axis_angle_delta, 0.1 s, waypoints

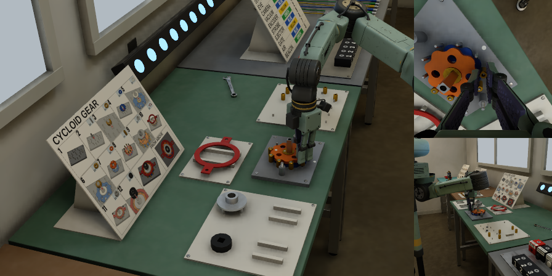R 579 45 46, 0 0 -100, -56 83 0, 11. Base. Camera 679 1383 912, 10 -85 -52, -99 -8 -6

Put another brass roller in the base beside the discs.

position: 0.0 0.0 0.1; rotation: 0.08 0.16 -0.98 0.9; gripper: 1.8
base: 0.0 0.0 0.0
